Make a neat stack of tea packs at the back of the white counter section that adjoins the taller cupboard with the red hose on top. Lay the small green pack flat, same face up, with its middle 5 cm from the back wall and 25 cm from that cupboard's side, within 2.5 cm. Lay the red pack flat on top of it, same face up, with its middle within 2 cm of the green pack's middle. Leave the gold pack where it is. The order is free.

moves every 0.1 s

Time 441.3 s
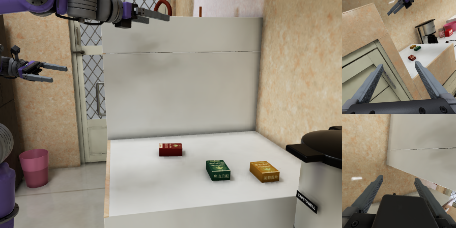C514 R489486488571512570429504571080e346486415 L396531527595511472470534411080e316476456

R500500500500500500497
R506504500498499501500
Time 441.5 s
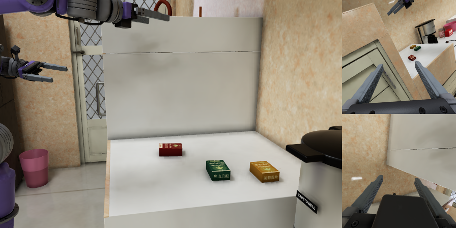C514 R490486488570512570429504571080e346486415 L396531527595511472470534411080e316476456

R514510501494499502500
R524518501489497504496
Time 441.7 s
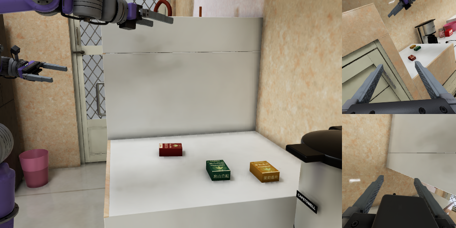C514 R493489488569517570428507569076e349484417 L395531527595511472470534411080e316476456

R532526498484496506497
R534535493479495508500
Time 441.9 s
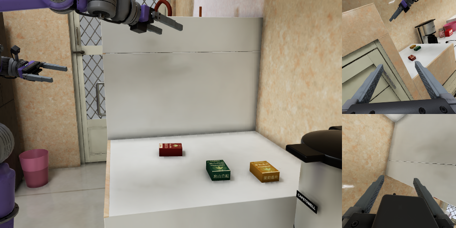C514 R501495487566530569425513565074e356481421 L396531527595511472470534411080e316476456

R531542488475494510497
R526545483472493510500
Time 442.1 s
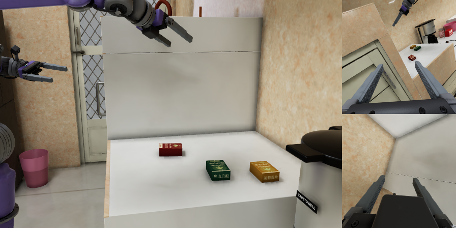C514 R508505484559548565421519558071e366478425 L396531527595511472470534411080e316476456

R522546481471493510500
R519545480471493511500
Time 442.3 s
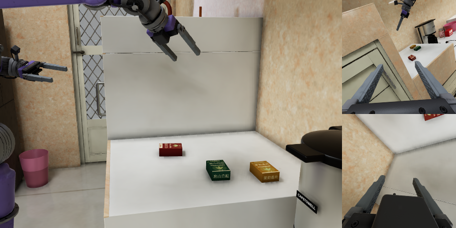C514 R512515480551566555416525549071e375477427 L396531527595511472470534411080e316476456

R517545479471493511500
R516545478471493511500
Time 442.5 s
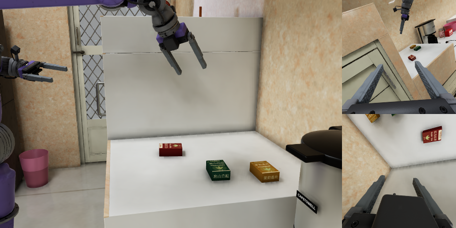C514 R516525475543580542412527538071e385476428 L396531527595511472470534411080e316476456

R514544478471493510500
R513543478471493510500
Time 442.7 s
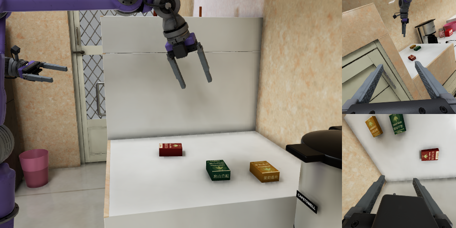C514 R519535470534591525408527527071e394477430 L396531527595511472470534411080e316476456

R512542477471493511500
R512541476471493511500
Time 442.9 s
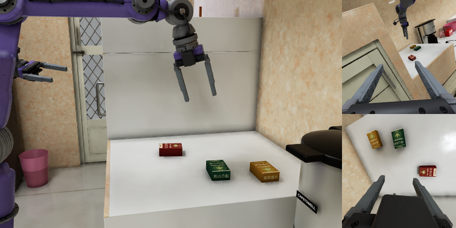C514 R521542467527596511405525519071e403479432 L396531527595511472470534411080e316476456

R512541476471493510500
R511540476471493510500
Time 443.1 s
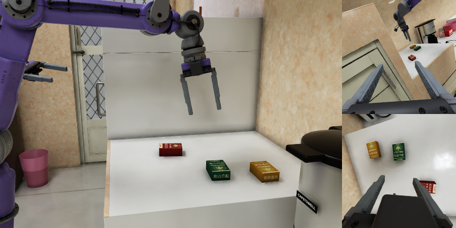C514 R524554460518597486402519506071e412481435 L396531527595511472470534411080e316476456

R511540476472493510500
R510537477474494510500
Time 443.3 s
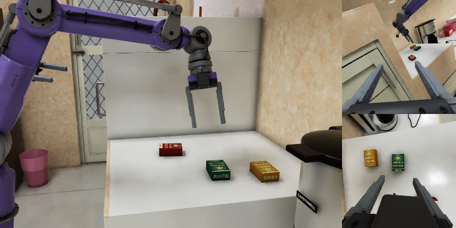C514 R526560456514595471401514499071e421486439 L396531527595511472470534411080e316476456

R508532480476494509500
R505526485481495507500
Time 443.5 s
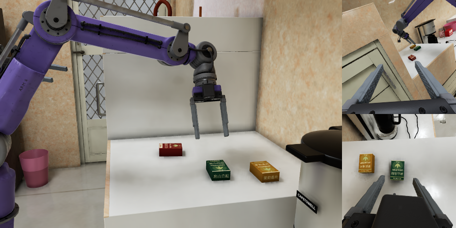C514 R528569451508587451400505491071e428490442 L396531527595511472470534411080e316476456

R502519490486497505500
R501511494492498503500
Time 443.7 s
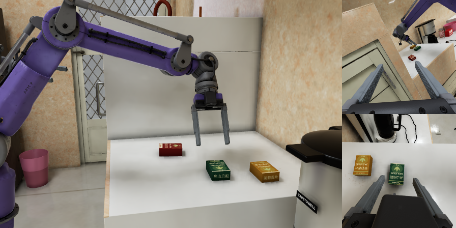C514 R529573449507582444401501489071e431493445 L396531527595511472470534411080e316476456

hold
hold
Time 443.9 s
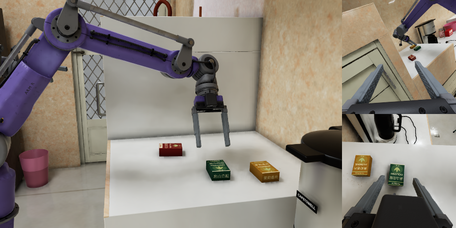C514 R529573448506582443401500489071e432494445 L396531527595511472470534411080e316476456

R500501499500500500497
R502506495
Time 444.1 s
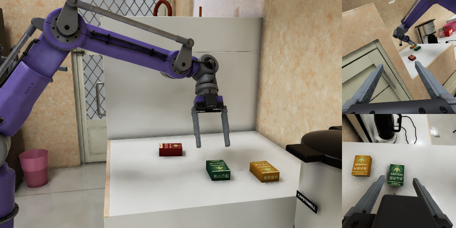C514 R529574448506582443401500489071e432494445 L396531527595511472470534411080e316476456

R504513491
R506520489500500500497
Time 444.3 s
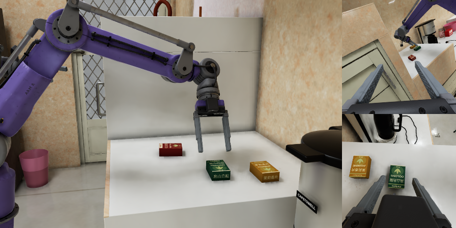C514 R530577446506582443401500489065e433495445 L396531527595511472470534411080e316476456

R506524489
R504524491500500500497
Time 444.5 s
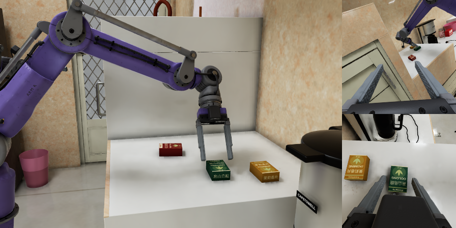C514 R531583443506582443401500489062e435496445 L396531527595511472470534411080e316476456

R502520495
R500515498500500500497
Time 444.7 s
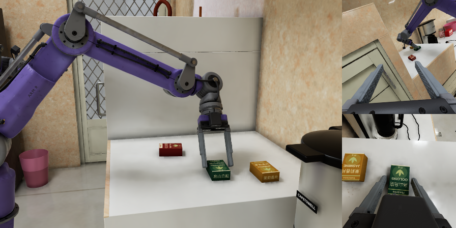C514 R532587442506582443401500489059e437498445 L396531527595511472470534411080e316476456

R500510499
R500505500500500500497
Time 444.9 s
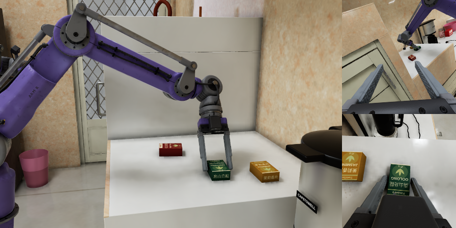C514 R532589442506582443401500489059e438498445 L396531527595511472470534411080e316476456

hold
R500500500500500500497
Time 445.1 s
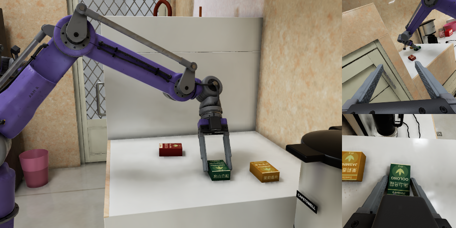C514 R532589442506582443401500489053e438498445 L396531527595511472470534411080e316476456

hold
R500500500500500500497
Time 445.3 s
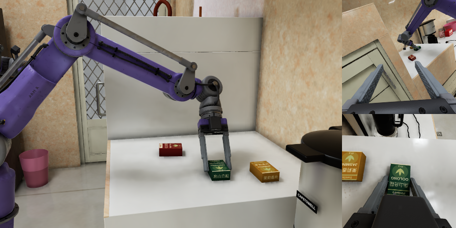C514 R532589442506582443401500489050e438498445 L396531527595511472470534411080e316476456

hold
R500500500500500500497
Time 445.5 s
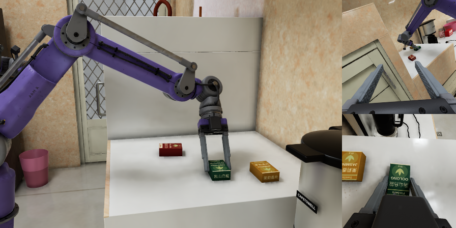C514 R532589442506582443401500489050e438498445 L396531527595511472470534411080e316476456

hold
hold
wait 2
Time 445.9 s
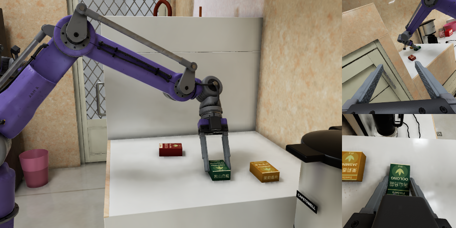C514 R532589442506582443401500489049e438498445 L396531527595511472470534411080e316476456

R501492501
R502483502
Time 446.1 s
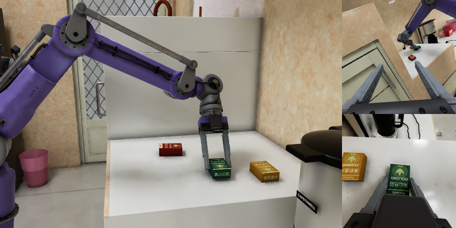C514 R532587442506582443401500489049e438498445 L396531527595511472470534411080e316476456

R507478505500495500500
R512477509500490500500
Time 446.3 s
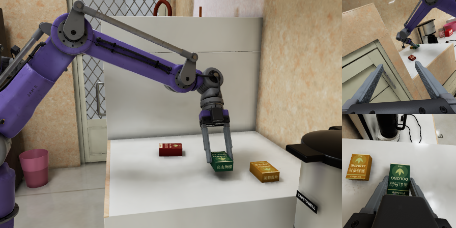C514 R534582444509582443401500484049e436497445 L396531527595511472470534411080e316476456

R515480512500486499500
R516485513500483499500
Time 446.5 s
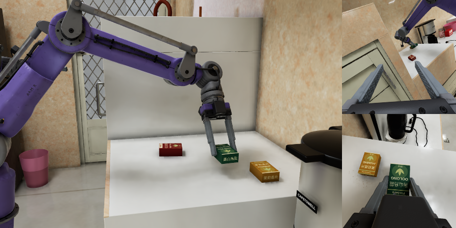C514 R537578447516582445404500473049e435496445 L396531527595511472470534411080e316476456

R518489514500482500500
R519492514500482500500
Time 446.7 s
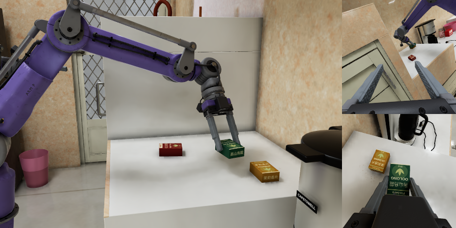C514 R541575450523582447409500459049e434495445 L396531527595511472470534411080e316476456

R520495515500482500500
R519496515500482500500
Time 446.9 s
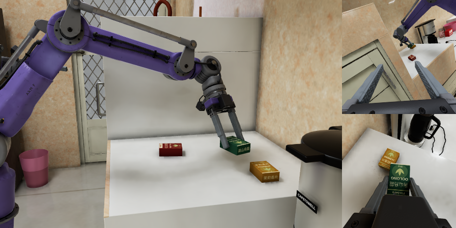C514 R546574453530582451415500447049e434495445 L396531527595511472470534411080e316476456

R519497515500482499500
R520499515500482499500
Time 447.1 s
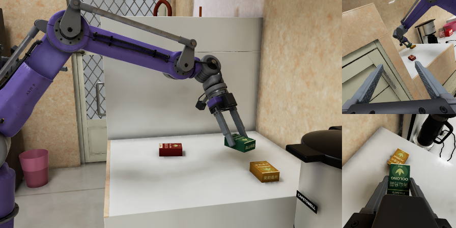C514 R550574456537582456423500436049e434496445 L396531527595511472470534411080e316476456

R520500515500482500500
R520501515500482500500
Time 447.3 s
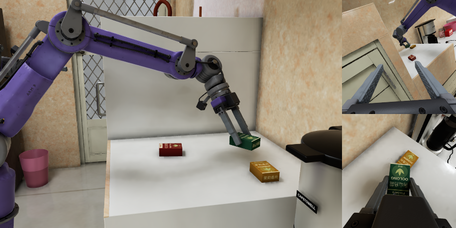C514 R555574460543582461433500426049e435496446 L396531527595511472470534411080e316476456

R520501515500482500500
R519502515500482500500
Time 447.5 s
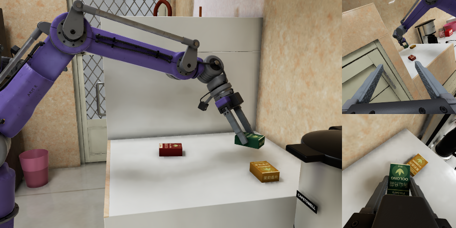C514 R559574463548582467444500417049e436497446 L396531527595511472470534411080e316476456

R519503515500482499500
R520504515500482499500
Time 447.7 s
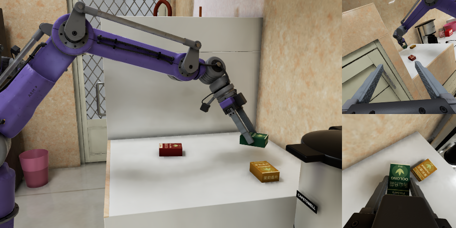C514 R563575467552581474456500410049e437498446 L396531527595511472470534411080e316476456

R520504514500482500500
R519504513500482500500
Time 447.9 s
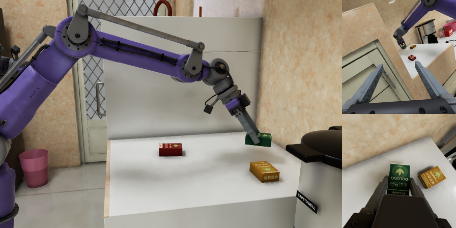C514 R568576470555582482469500405049e438499446 L396531527595511472470534411080e316476456

R519505513501482500500
R519506513501482500500
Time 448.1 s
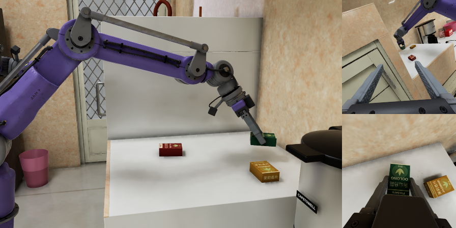C514 R572577473557582490482500402049e441501445 L396531527595511472470534411080e316476456

R519507512500482500500
R519508511500482499500
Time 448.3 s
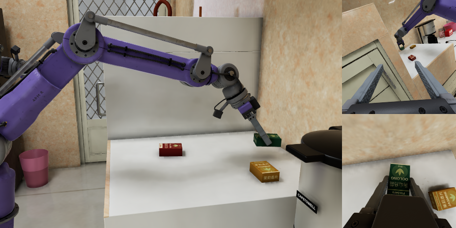C514 R576579475558582498496500400049e443503445 L396531527595511472470534411080e316476456

R517508509500484499500
R514507507500486500500
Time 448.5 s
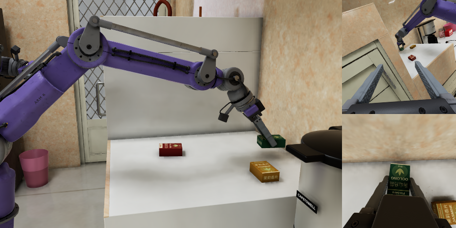C514 R580581477558581504508500400049e446506444 L396531527595511472470534411080e316476456

R511505505500489500500
R507503503500493500500
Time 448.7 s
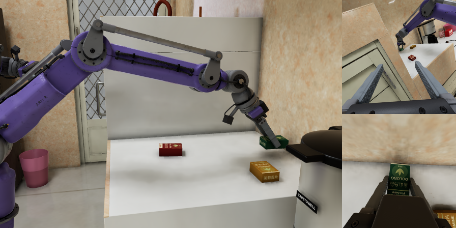C514 R582582478557581509515500401049e448508444 L396531527595511472470534411080e316476456

R503502502500497500500
hold
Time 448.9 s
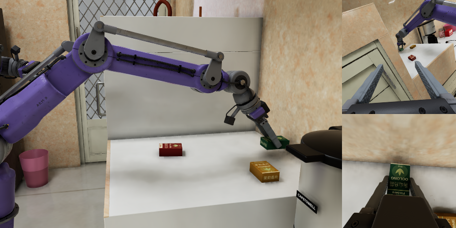C514 R583582479557581510517500401049e449509444 L396531527595511472470534411080e316476456

R500500500
hold
R500501500
R502506501500499500500
